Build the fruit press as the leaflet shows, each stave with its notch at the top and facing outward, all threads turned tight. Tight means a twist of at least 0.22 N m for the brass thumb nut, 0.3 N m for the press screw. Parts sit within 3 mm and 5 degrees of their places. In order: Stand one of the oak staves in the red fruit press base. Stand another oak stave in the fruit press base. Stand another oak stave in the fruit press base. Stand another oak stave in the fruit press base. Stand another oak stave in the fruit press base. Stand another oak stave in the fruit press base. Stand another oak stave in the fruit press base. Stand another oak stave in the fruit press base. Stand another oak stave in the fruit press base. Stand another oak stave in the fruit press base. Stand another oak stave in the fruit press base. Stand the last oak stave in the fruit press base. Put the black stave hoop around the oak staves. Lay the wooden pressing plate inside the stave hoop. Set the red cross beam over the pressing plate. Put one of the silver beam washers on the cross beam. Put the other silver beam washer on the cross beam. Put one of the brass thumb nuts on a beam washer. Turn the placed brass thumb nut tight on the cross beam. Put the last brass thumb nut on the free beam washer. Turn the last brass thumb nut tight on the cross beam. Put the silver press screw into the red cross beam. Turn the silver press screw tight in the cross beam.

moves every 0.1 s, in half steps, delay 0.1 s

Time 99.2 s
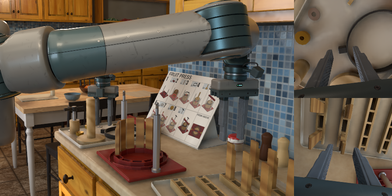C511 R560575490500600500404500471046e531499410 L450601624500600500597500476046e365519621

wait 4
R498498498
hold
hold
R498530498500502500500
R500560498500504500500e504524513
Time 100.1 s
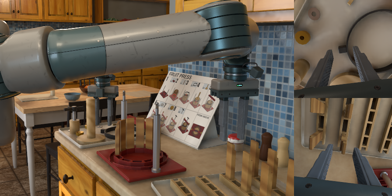C511 R560577490500600500404500471046e531499410 L449601624500600500597500476046e365519621

R499568496e504528511
R500552498500502500460e504526511
R500528498500500500460e501516508
R498512498500500500462e501512508
hold
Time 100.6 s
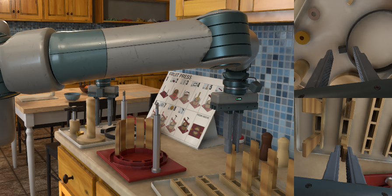C511 R560585490500600500404500472013e531502411 L450601624500600500597500476046e365519621

R497498496
R497474496
R497448496
R489430494500490500500
R472434491500476500500
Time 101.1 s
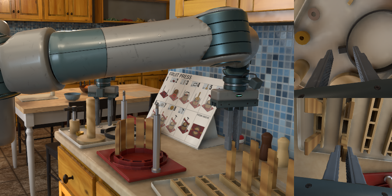C511 R559579490500600500405500470013e531500410 L450601624500600500597500476046e365519621

R438454484500446500500
R407476479500418500500
R383492478500394502500
R368498478500382502500e498498464
R361498483500378502500e498498478
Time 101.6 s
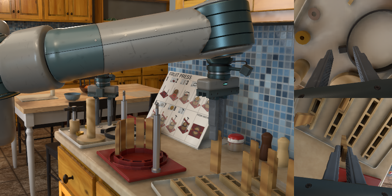C511 R541575487501600500438501422013e530497403 L450601624500600500597500476046e365519621

R358494490500376502500e499494492
R358490500498374502500e500494512
R360482512498374502500e501490528
R365474529498374502500e501486553
R372466544500374502500
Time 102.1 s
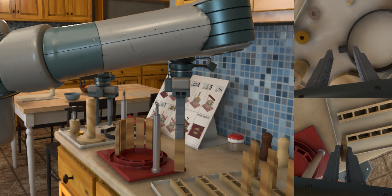C511 R514572489500600500517500402013e530495405 L450601624500600500597500476046e365519621

R380460559500374502500
R389458572500374502500
R395462585500374502500
R400470592500374500500e484490629
R404484600500374500500e479500636
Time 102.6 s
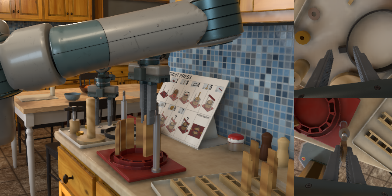C511 R493565505500600499586500449013e528492425 L450601624500600500597500476046e365519621

R406500601500374500500e473514639
R410522601500374502500e470532635
R417540593502378502500e470546623
R432556577502390502500e475552600
R451564555502408502500
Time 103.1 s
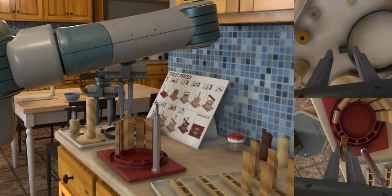C511 R478570522500600499598500520013e523497451 L449601624500600500597500476046e365519621

R469550532502438500500
R484530513502466500500
hold
hold
hold
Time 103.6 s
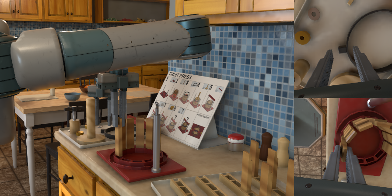C511 R474576526500600500589500546013e521502456 L450601624500600500597500476046e365519621

hold
R502500498
R503502495
R503510493
R501516494
R499526496
R500530498
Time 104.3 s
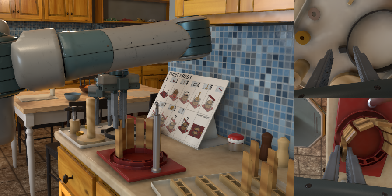C511 R475579526500600500589500546013e522503456 L449601624500600500597500476046e365519621

R500524498
R499514496
hold
hold
hold
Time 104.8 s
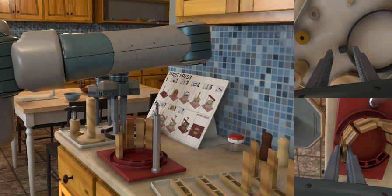C511 R475582526500600500589500546013e522505456 L449601624500600500597500476046e365519621

hold
R500498498500500500517
hold
hold
hold
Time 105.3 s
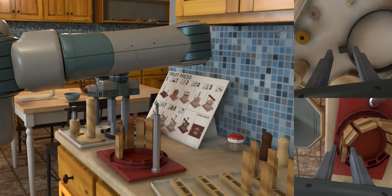C511 R475582526500600500589500546030e522505456 L449601624500600500597500476046e365519621

R499478496500500500516
R499442496
R505410483
R513394457
R531398422
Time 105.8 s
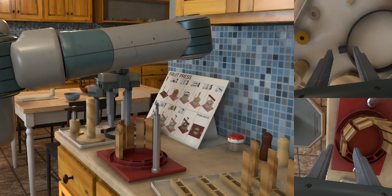C511 R476569523500600500589500546046e522499453 L449601624500600500597500476046e365519621

R552412388500502500500
R577430367500504500500e537466348
R600448361500508500500e534482332
R622466371500508502500e527500329
R641480387498510500500e520514342
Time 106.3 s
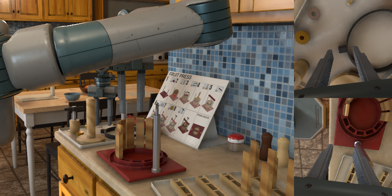C511 R491558502500600501590499543046e529492425 L450601624500600500597500476046e365519621

R656494402498510500500e512526358
R664506415498510500500e506532379
R670516424498510500500e502536396
R673524430500510498500e500536415
R673532432500510498500e499536433
